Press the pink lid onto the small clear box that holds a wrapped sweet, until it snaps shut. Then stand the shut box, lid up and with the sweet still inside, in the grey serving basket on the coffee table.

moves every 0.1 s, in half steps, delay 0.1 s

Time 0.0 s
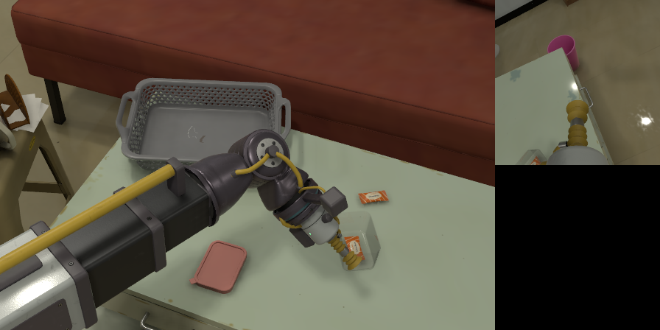C546 R538692392568560459444506417040e486662395

hold
R492508509504496501500
R479520522510492502500
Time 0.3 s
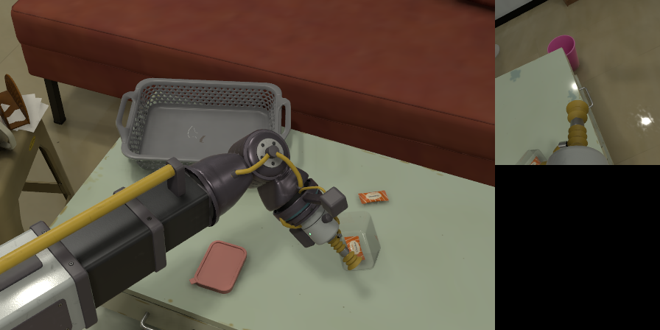C546 R538692392569561460445507417040e486663395

R463536542516484503500
R452550558524476505500
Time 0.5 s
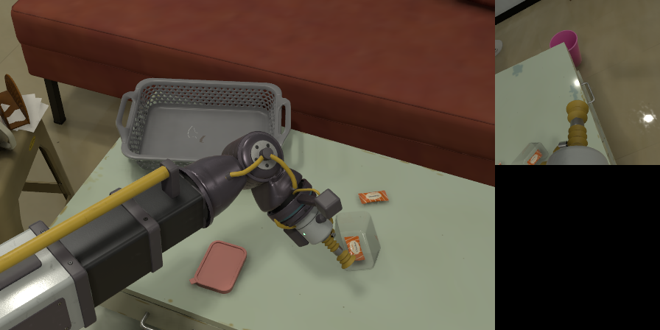C546 R534695396570563466449510415040e482664395

R444558567527472505500
R439562572527472505500
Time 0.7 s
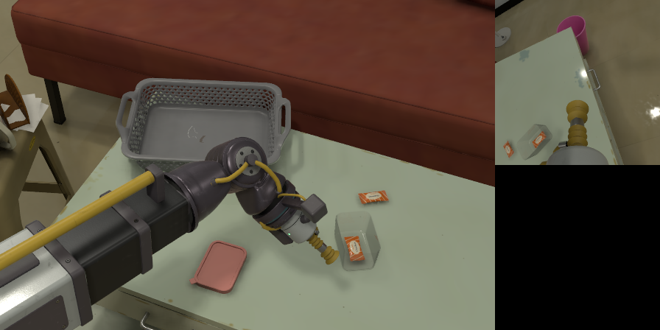C546 R529701402571567479457517411040e476668395

R439562572524472511500
R437564573521474516500
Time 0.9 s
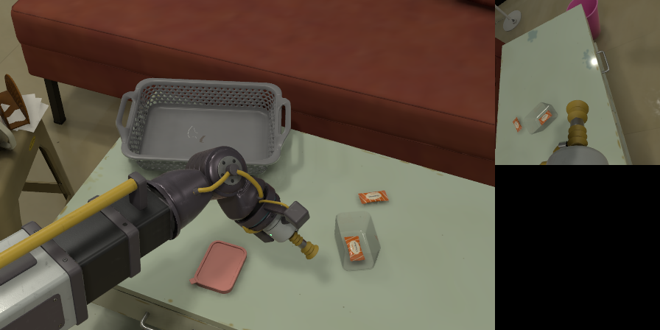C546 R522708409571570491465524409040e471671396

R439562572513478525500
R442560568502482531500
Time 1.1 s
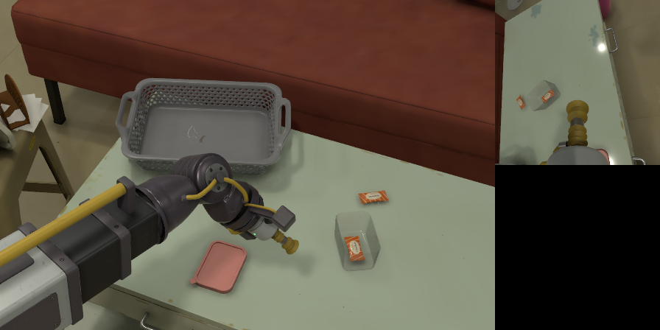C546 R516714417566576500470526408040e468674398

R447556565495484536500
R449556561492486539500
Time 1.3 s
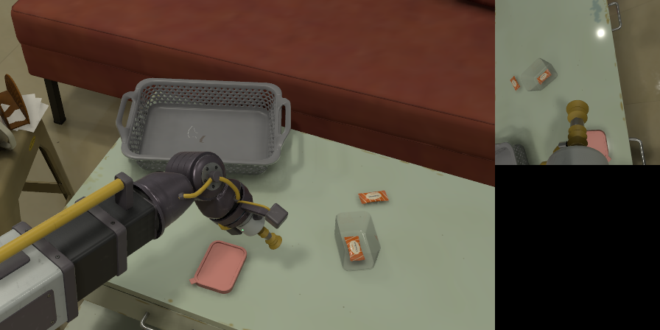C546 R511720423556583502473521406040e467676403

R452554558492488539500
R450556558492486539500
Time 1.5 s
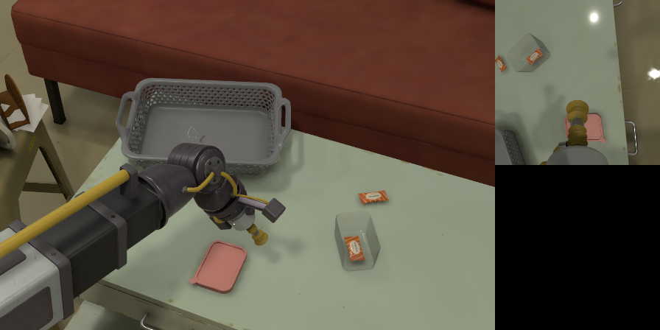C546 R506725429544590502474515405040e469678409

R452556556492486539500
R453558554495486538500
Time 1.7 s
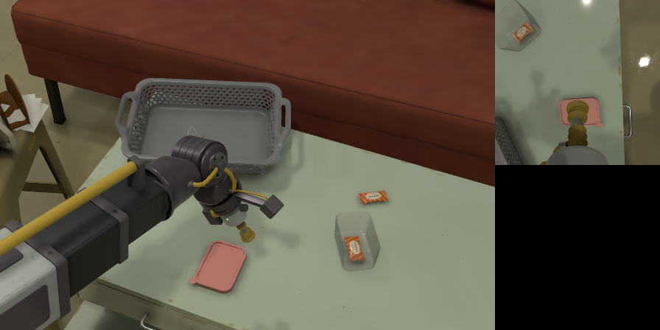C546 R501731434532595501477509403040e470681414

R455562552497486538500
R458566547497486538500
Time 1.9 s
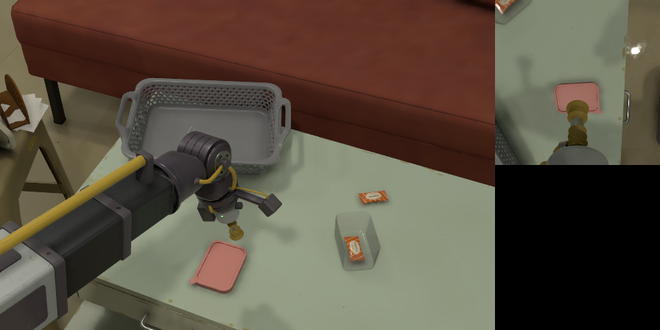C546 R496737440520598501481505402040e472685420

R470562537497488534500
R481554525499490526500
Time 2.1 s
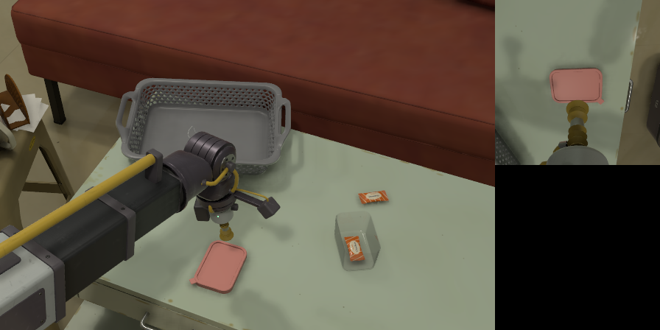C546 R492744444507600500485501401040e474690424

R489534512499494516500
R495516503
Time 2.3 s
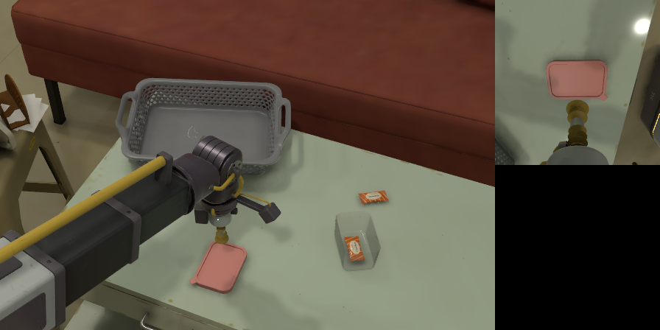C546 R491748445501600500488500401040e476694426

hold
hold
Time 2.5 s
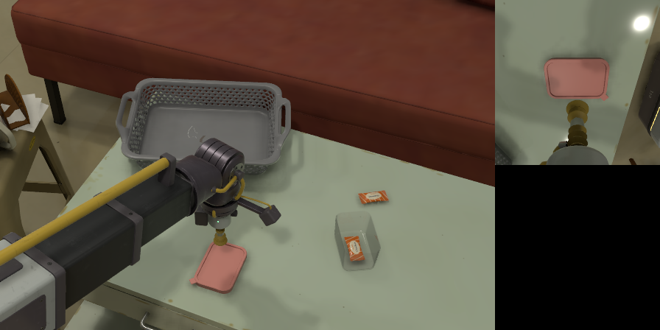C546 R491748445500600500488500401040e476694426

hold
R502522500500500500460
R502546500
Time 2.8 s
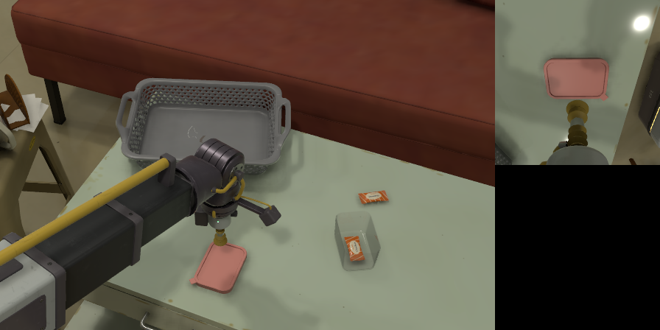C546 R491748445500600500488500401040e476695426

R502568502
R500574502
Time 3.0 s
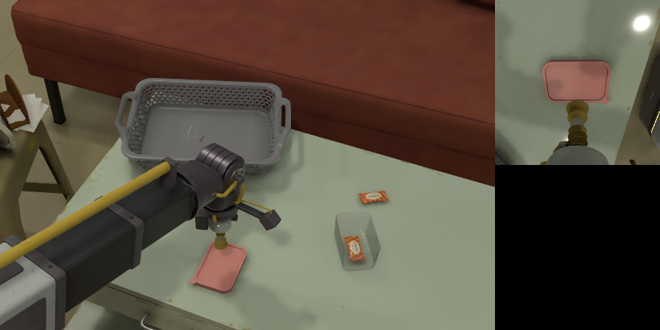C546 R491754445500600500488500401000e477701427

R500562502
R500544500
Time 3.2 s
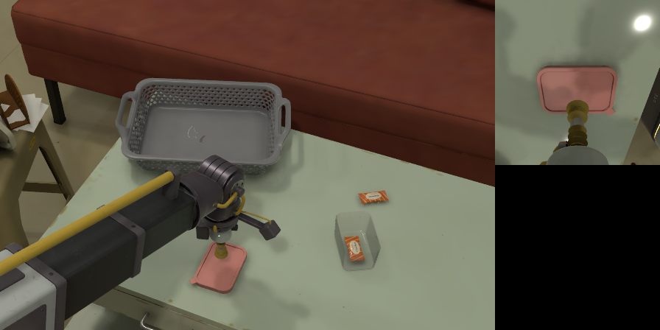C546 R491762446500600500488500401000e477707427

R500528500
R500522498
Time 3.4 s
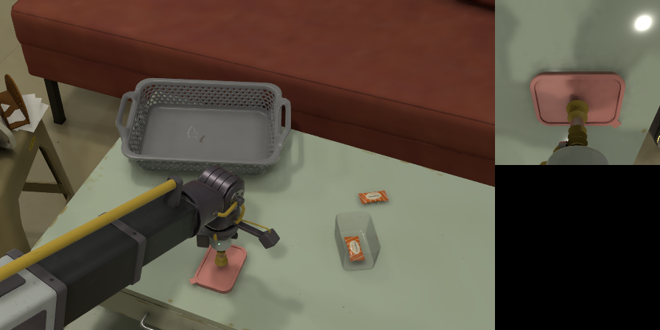C546 R491765446500600500488500401000e477710427

R500512500
hold
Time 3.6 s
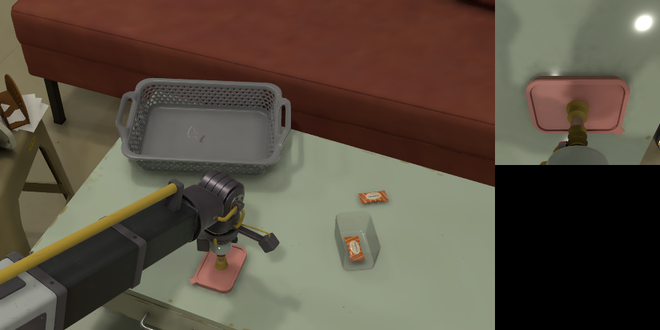C546 R491767446500600500488500401000e477710427

hold
R500496500
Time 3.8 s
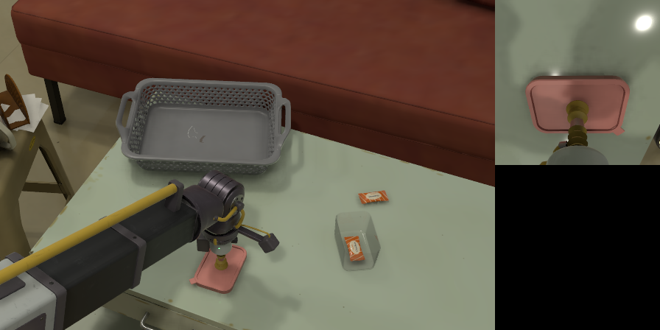C546 R491767446500600500488500401000e477710427

R502480500500498500500
R506452501500494500500
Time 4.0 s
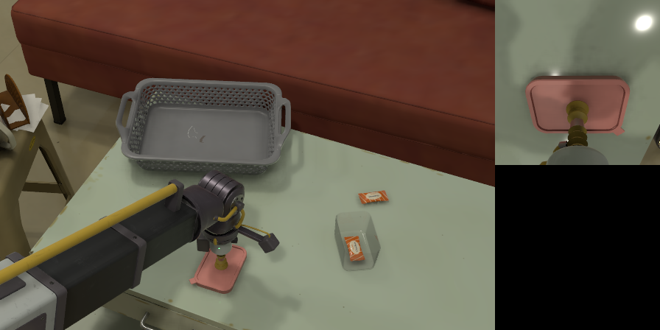C546 R491765446500600500488500401000e477709427

R514428501500490500500
R530414504500486500500
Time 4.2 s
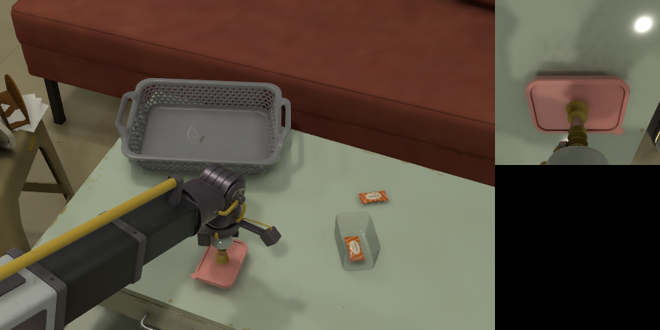C546 R493759446500600500492500400000e478703427

R549410508500484500500
R571420512500482500500
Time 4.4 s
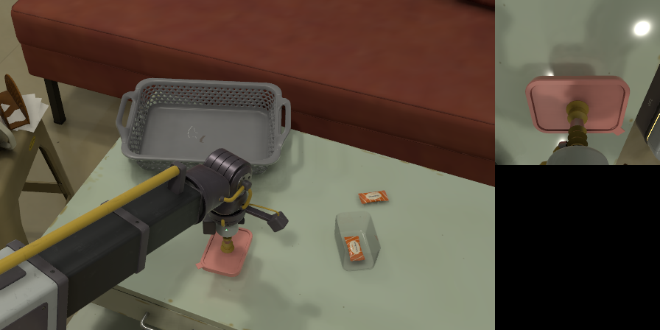C546 R497750447500600500497500400000e482696428

R585436512500480500500
R599456515500478500500
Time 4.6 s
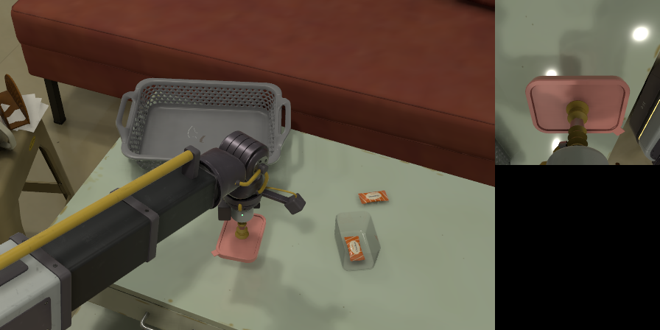C546 R505743448500600500504500400000e489690429

R605472516500478500500
R611486517500478500500
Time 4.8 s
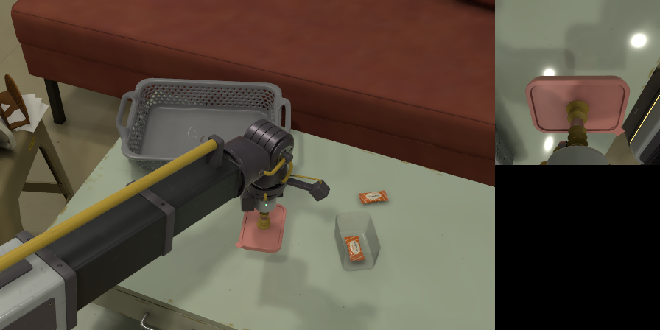C546 R516740450500600500512500401000e499687431

R611494515500480500500
R611500515500480500500
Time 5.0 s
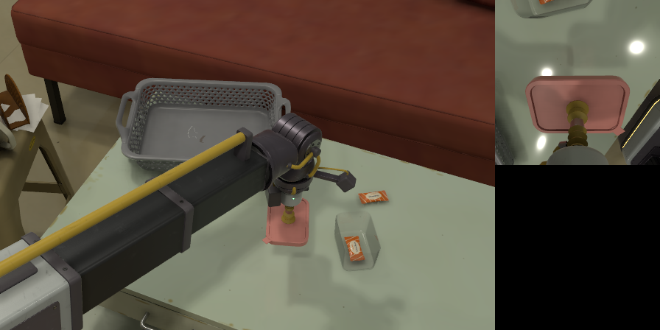C546 R527739451500600500519500402000e510687434

R609500517500480500500
R605502516500482500500
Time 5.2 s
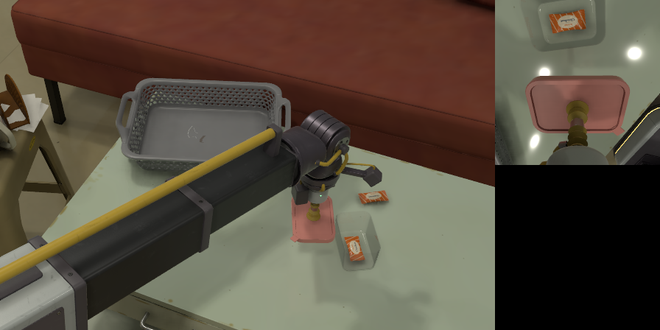C546 R538739453500600500526500403000e520687436

R599502515500484500500
R575504511500490498500
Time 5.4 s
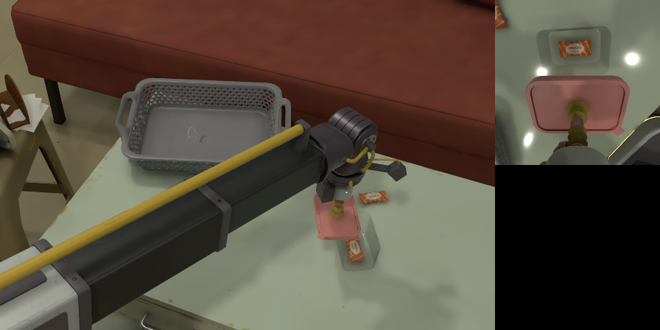C546 R548739455500600500531500405000e530688438

R551504508500494498500
R526504503
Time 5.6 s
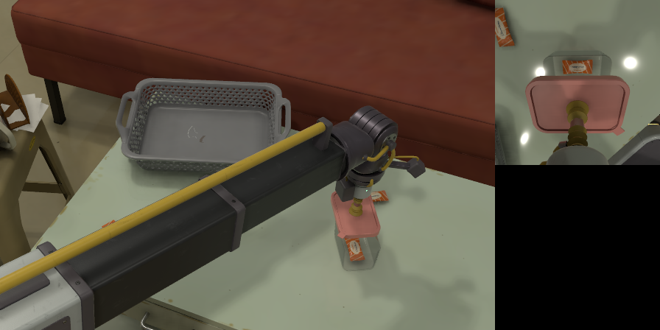C546 R553740456500600500533500406000e535688439

R512502502500498500500
hold
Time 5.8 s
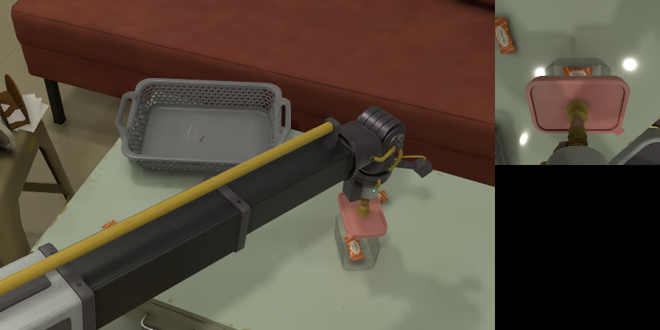C546 R555740456500600500534500406000e536688440

hold
hold
R498520500
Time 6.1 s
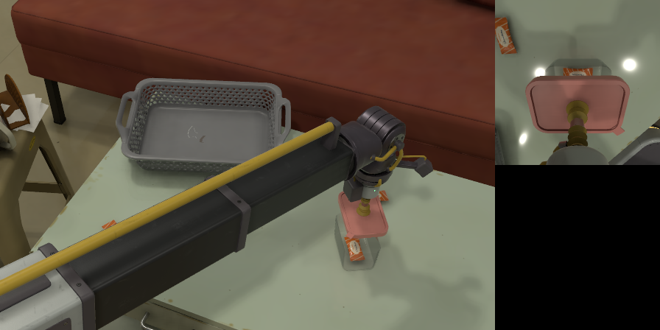C546 R555740456500600500534500406000e536688440

R496542497
R498554500
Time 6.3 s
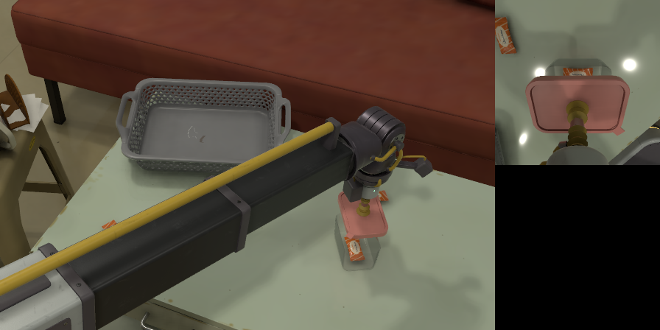C546 R555742456500600500534500406000e536692440

R498548500
R500536500
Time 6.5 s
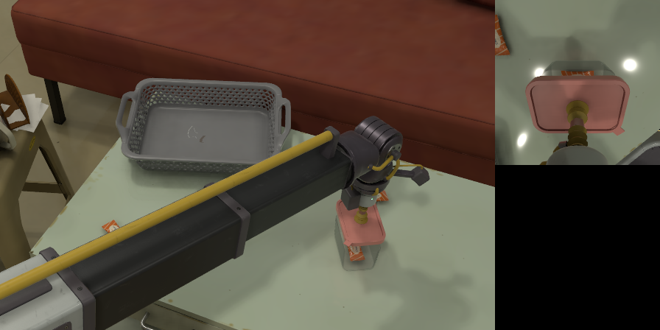C546 R555748456500600500534500406000e536696440

R500524500
R500520500
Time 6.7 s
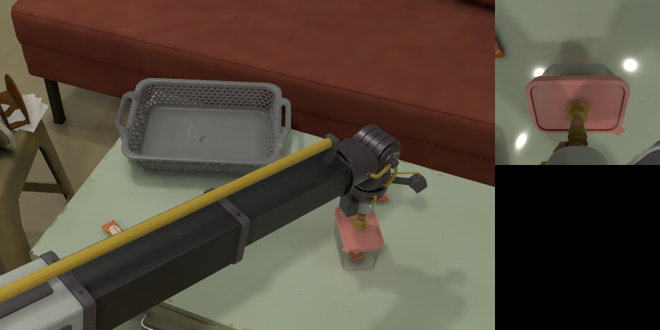C546 R554751456500600500534500406000e536699440

R500518500
R500518500
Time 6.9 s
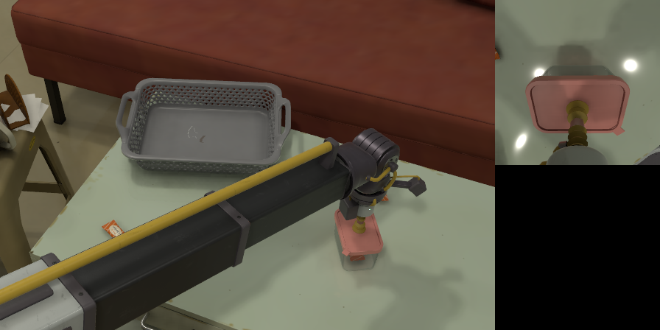C546 R554753456500600500534500406000e536700440

R500518500
R500526500
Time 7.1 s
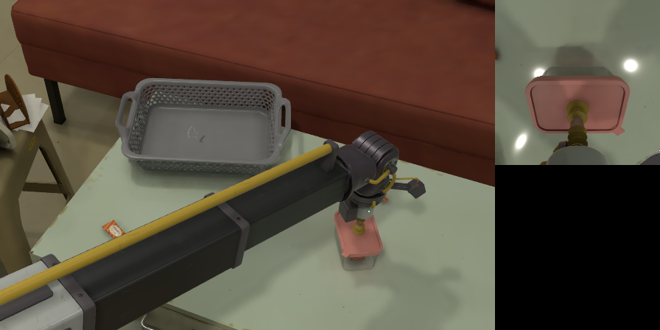C546 R554753456500600500534500406000e536701440

R500532500
R500534500
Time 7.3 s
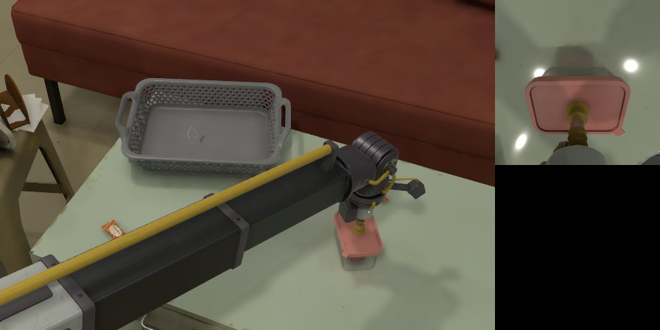C546 R554754456500600500534500406000e536702440

R500536500
hold
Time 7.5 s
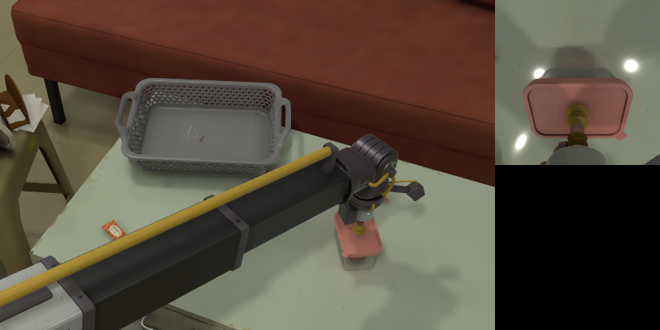C546 R554755456501600500534500406000e536703440

hold
R500508500
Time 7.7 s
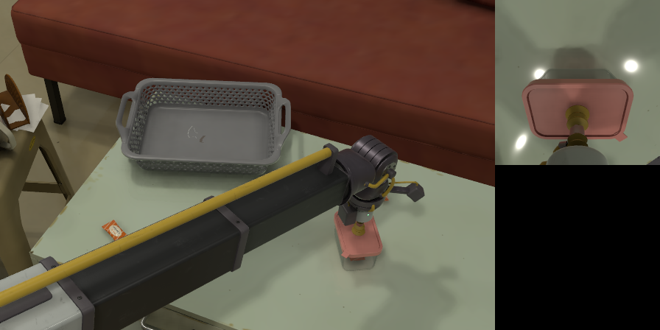C546 R554756456501600500534500406000e536703440

R500486500
R500458500
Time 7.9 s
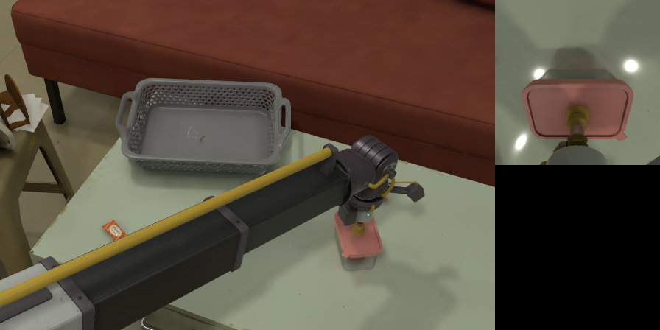C546 R554756456500600500534500406000e536702440

R500434500
R500434500
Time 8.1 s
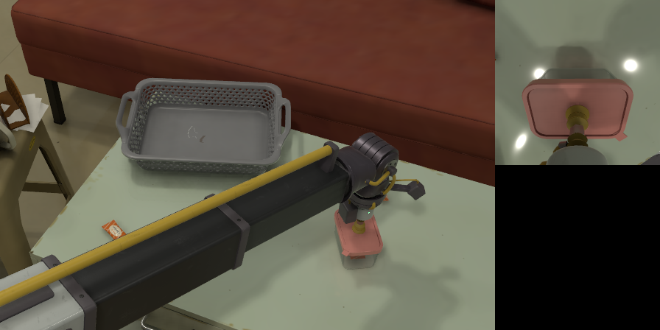C546 R555751456500600500534500406000e536696440

R500450500
R500470500
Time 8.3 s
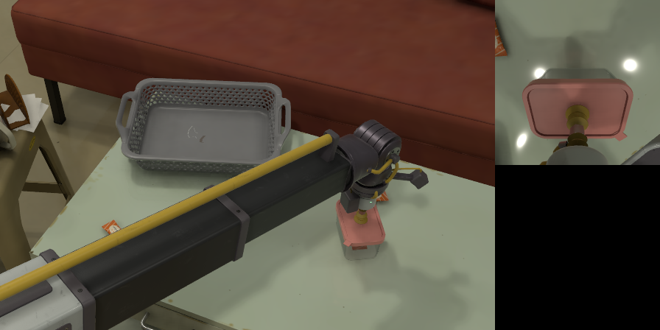C546 R555745456500600500534500406000e536691440

hold
hold
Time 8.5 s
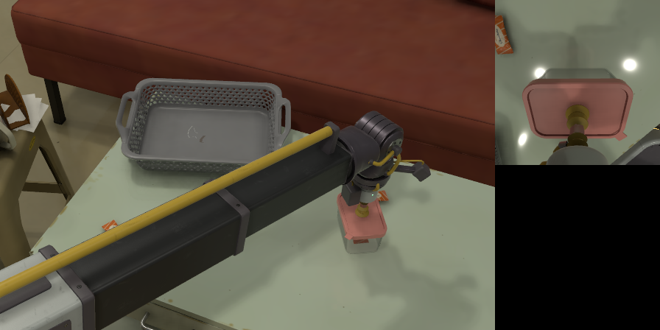C546 R554742456500600500534500406000e536690440

hold
R498480502500502500500
R490458508500504500500
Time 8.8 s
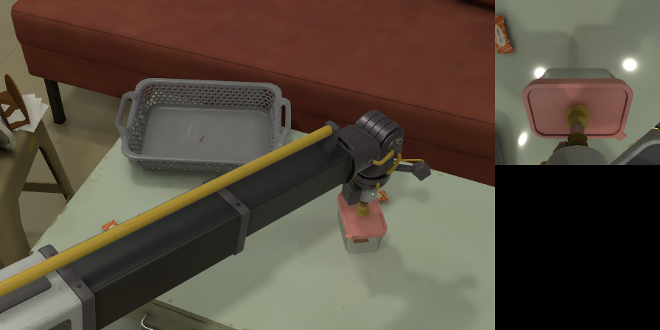C546 R554742456500600500534500406000e536689440

R472438527500512500500
R454436548500520500500
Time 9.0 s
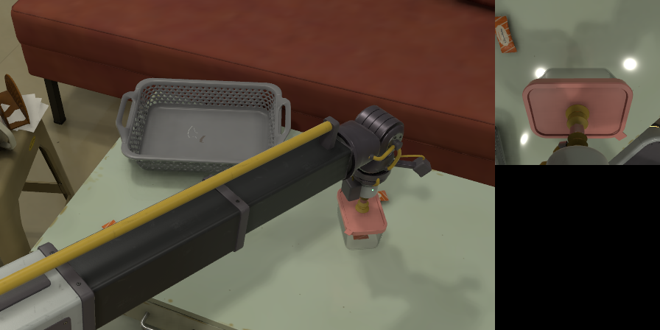C546 R553737457500600500532500405000e534684441

R438448567500526500500
R428462578500530500500
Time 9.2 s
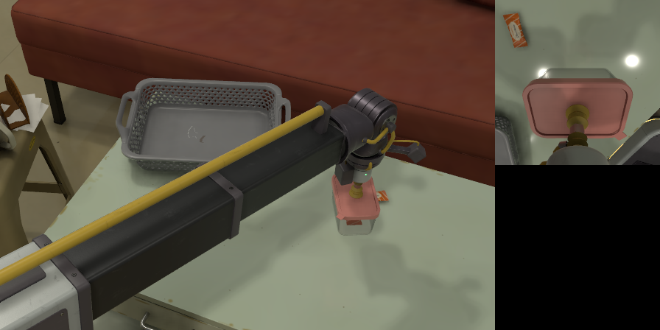C546 R548730463500600500525500403000e528679447

R423480581500532500500
R421488582500534500500
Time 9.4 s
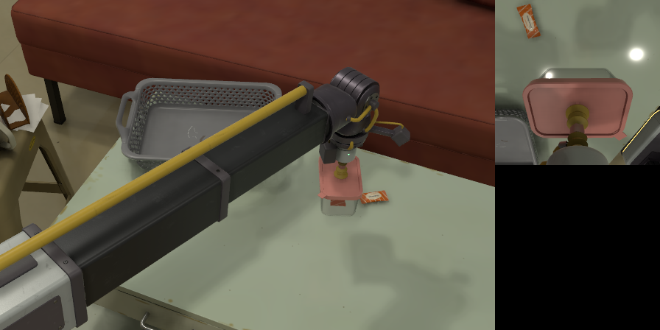C546 R541727470500600500514500401000e521677454

R420494584500534500500
R420496584502536500500
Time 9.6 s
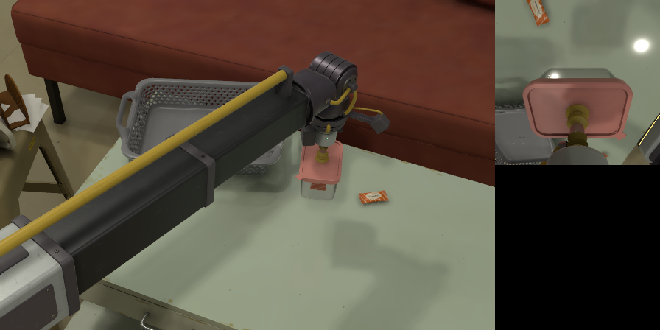C546 R532726479500600500502500400000e514676462

R420498584502536500500
R420500584500536502500
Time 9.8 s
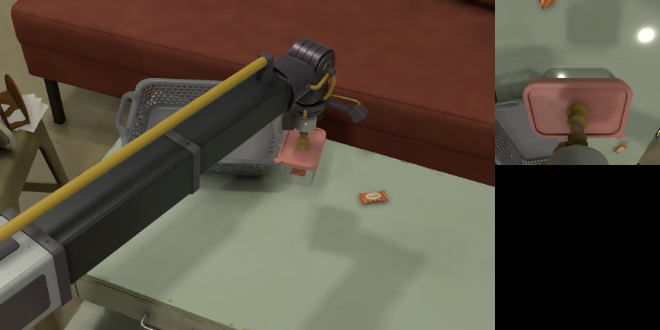C546 R524726487501600500490500400000e507676469

R420500584500536502500
R423500583500536500500
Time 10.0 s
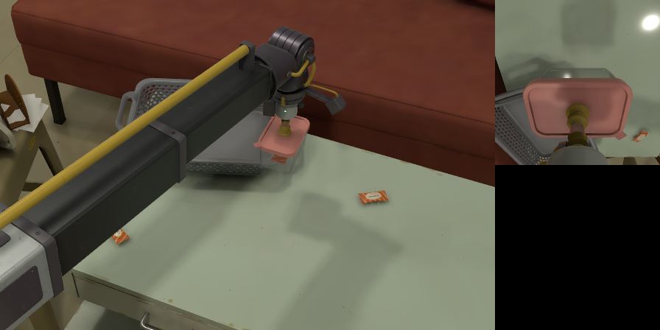C546 R516726495500600500478500402000e501676477

R421500582500536500500
R420500584500536500500
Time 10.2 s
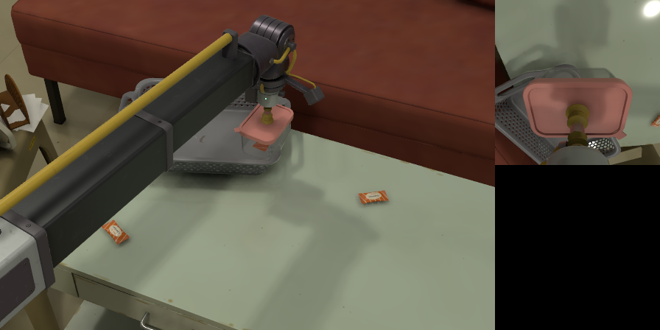C546 R508726503500600500466500406000e493676484

R420504584502534500500
R423512583502532500500
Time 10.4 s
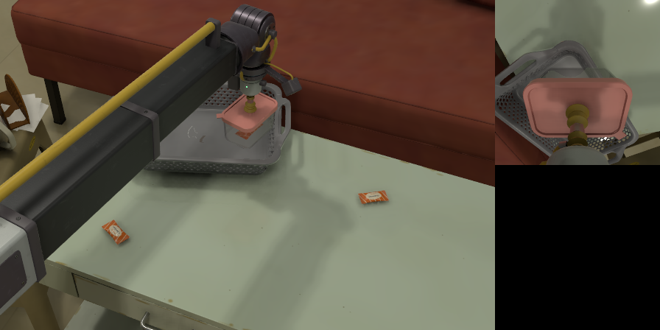C546 R500726512500600500455500411000e486676492

R428532578500530500500
R433550571500526500500
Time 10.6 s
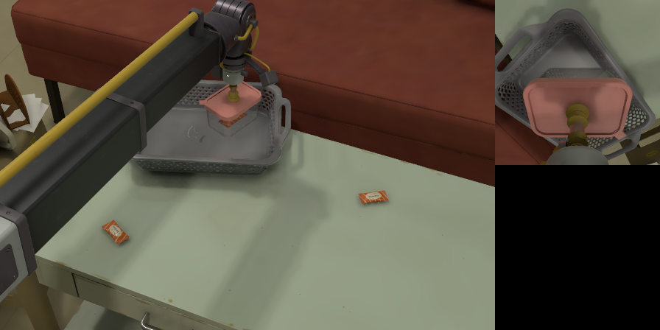C546 R492728520500600500445500416000e480679499

R446574557500520500500
R461590541500512500500
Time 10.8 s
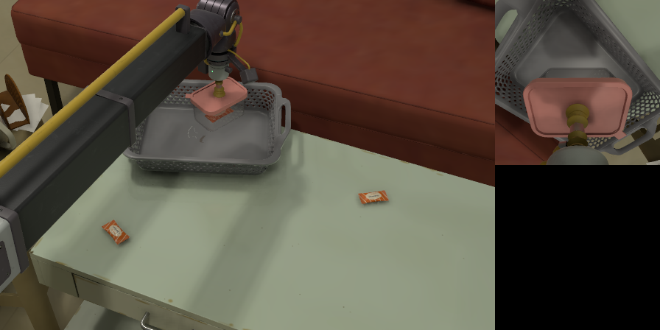C546 R486733527500600500438500421000e475685505

R475592526
R487578514
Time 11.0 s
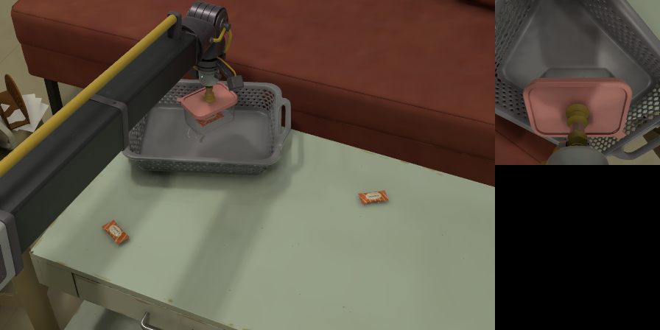C546 R482743530500600500435500424000e472693508

R495552503
R498534500
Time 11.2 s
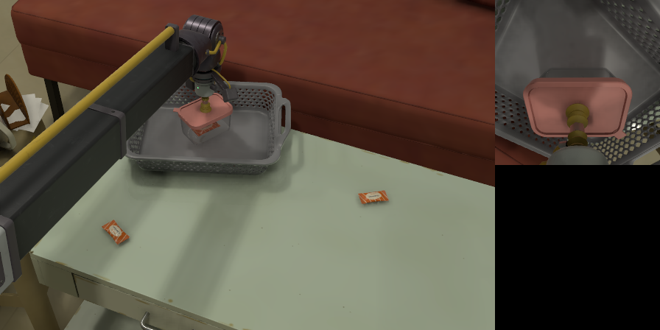C546 R481750531500600500435500424000e472699509

R500520500
R500514500
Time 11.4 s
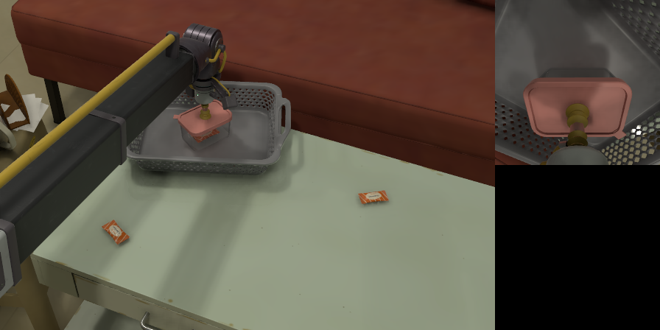C546 R481753531500600500435500424000e472701509

R500510500
R500504500
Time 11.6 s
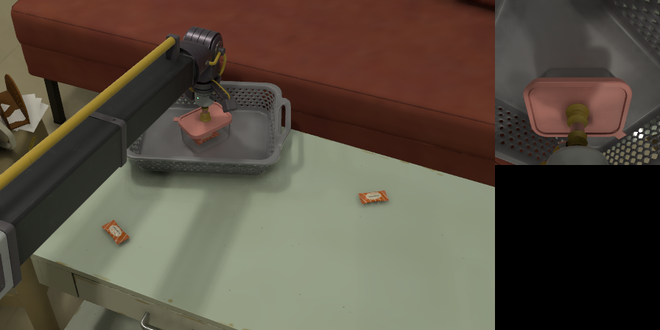C546 R481754531500600500435500424000e472701509

hold
hold
R500504500500500500530
